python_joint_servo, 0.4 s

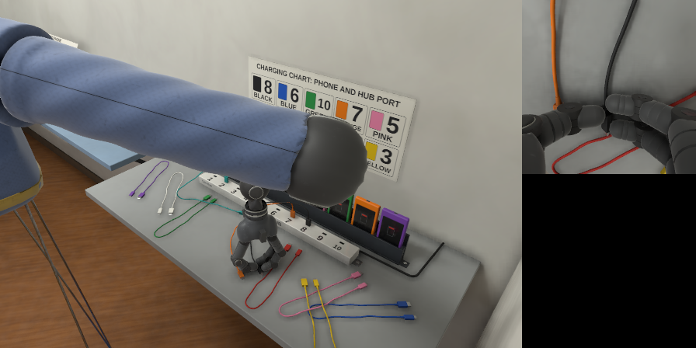R joints 73 57 -109 111 -69 -22 165, 562 -396 854, -4 -11 -99, 93 -37 1, 2, tips 0 -16 159, 15 6 159, -15 12 160. Torso joints 910. Base. Camera 39 -950 1661, 58 61 -54, 73 -69 1
arm.servo_j([1.282, 0.997, -1.899, 1.944, -1.197, -0.388, 2.880])
arm.gripper.move(0.002)
arm.move_thumb(0.000, -0.016, 0.159)
arm.move_index(0.015, 0.006, 0.159)
arm.move_middle(-0.015, 0.012, 0.160)
torso.move(0.910)
base.move(0.000, 0.000, 0.000)

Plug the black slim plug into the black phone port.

arm.gripper.move(0.000)
arm.move_thumb(0.000, -0.007, 0.154)
arm.move_index(0.015, -0.001, 0.157)
arm.move_middle(-0.015, 0.004, 0.157)
